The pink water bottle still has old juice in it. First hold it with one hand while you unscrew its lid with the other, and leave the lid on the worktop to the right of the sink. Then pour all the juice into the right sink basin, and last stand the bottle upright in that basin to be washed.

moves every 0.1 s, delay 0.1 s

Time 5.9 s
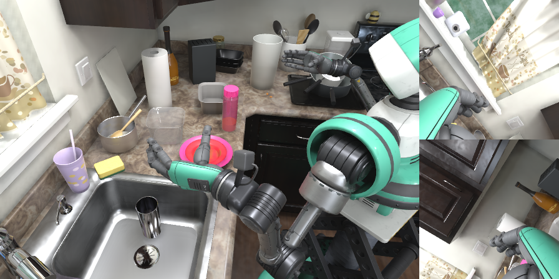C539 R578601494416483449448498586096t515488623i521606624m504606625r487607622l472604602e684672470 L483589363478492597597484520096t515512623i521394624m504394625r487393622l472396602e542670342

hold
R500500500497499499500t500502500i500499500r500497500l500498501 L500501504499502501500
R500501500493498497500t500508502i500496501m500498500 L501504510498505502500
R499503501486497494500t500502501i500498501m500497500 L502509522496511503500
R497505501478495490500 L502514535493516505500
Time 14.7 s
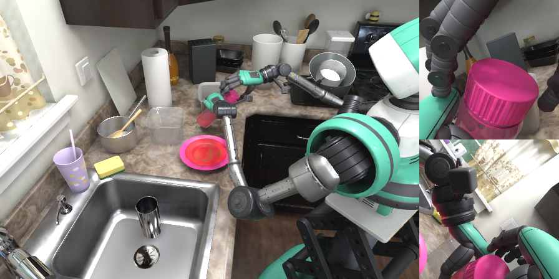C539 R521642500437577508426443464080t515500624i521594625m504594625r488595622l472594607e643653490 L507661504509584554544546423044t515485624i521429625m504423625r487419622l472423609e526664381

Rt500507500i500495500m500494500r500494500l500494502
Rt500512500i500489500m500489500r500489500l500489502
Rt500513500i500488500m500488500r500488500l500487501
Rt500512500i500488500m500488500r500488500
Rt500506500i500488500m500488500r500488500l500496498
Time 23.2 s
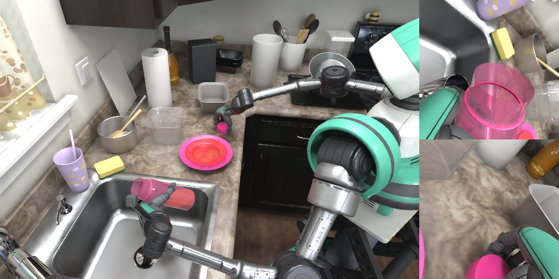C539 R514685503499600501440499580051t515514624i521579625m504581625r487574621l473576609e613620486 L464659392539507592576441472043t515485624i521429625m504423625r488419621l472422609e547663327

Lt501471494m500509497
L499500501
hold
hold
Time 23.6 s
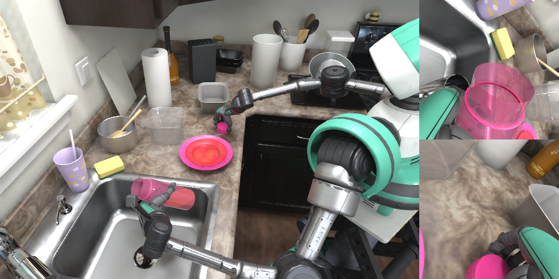C539 R514685503499600501440499580051t515514624i521579625m504581625r487574621l473576609e613620486 L464659392539507592576441472043t515485624i521429625m504423625r488419621l472422609e547663327

hold
R500503500t502517498i499492499m500494499r500498500 L498499501501499500500
R500501500t499500500i500499500m500499500r500499500e499504499 L498500502502498499500
Rt500499500i500501500m500501500r500501500l500501500 L499502503503497496500
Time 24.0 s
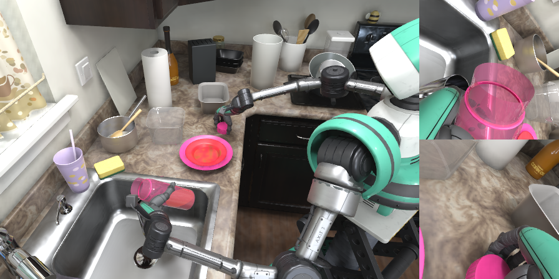C539 R514685503500600501440499580052t515513624i521579625m504581625r487574622l473576609e613621486 L464659392538506592577442472043t515485624i521429625m504423625r488419621l472422609e547663327

R501501500t499499500i500502500m500502500r500503500l500502500 L501503504503496492500
Ri500503500m500503500r500503500l500503500 L501504504504494488500
Rt500499500i500504500m500504500r500503500l500504500 L500505504505492486500
Rt500492499i500510500m500510500r500512500l500511500 L500506505505491484500
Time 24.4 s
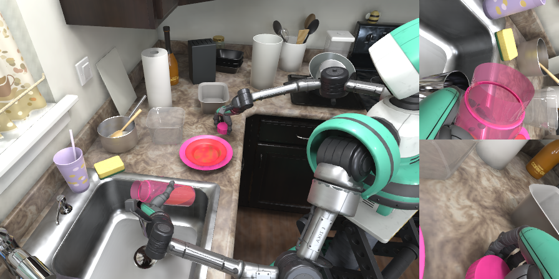C539 R514685503500600501440499580057t515510624i521581625m504583625r487576622l473579609e613621486 L463661394531496595570433475043t515485624i521429625m504423625r488419621l472422609e549665328

Rt500485499i500517500m500517500r500516500l500514498 L499507505505492484500
Rt501488499i500517499m500517499r500515500l500511497 L498506505506492485500
R500500500t501496500i500508499m500514499l500506498 L498505504506493485500
R500495500i500498500 L498504503506494486500
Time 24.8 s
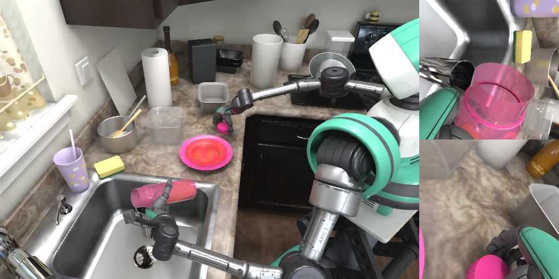C539 R514685503500600501440499580088t515497623i521599625m504600624r487593622l473592608e613621486 L462663396517483597556421476043t515485624i521429625m504423625r488419621l472422609e552667329

R500487500t500502501i500495501e502498502 L497504502505494487500
R502474500500501501500i500496501m500494501e505493506 L497504502505495488500
R504464500500503503500m500490501 L497503501506495489500
R510460503500509508500i500499500m500491501 L497503501506495489500t502469493i500516497m500511498r500504500l500501500
